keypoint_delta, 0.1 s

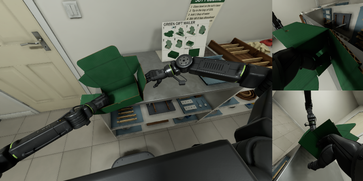R 70 408 352, -37 93 5, -92 -36 -17, 63, tips 13 1 104, 17 77 105, 3 77 106, -10 78 102, -23 79 90. L -193 486 335, -19 41 89, -98 0 -21, 0, tips 14 -35 104, 14 -44 105, 5 -38 53, -9 -36 47, -19 -35 43. Base. Head -12 52. Camera 534, 0 79 62, 100 0 0

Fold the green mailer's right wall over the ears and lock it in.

R453515494515497525505505512t500500500i500500500m500503499r500500500l500501500 L502505499500499501500499501t506464475i508534474m500500500r500500500l501501501 B500500500
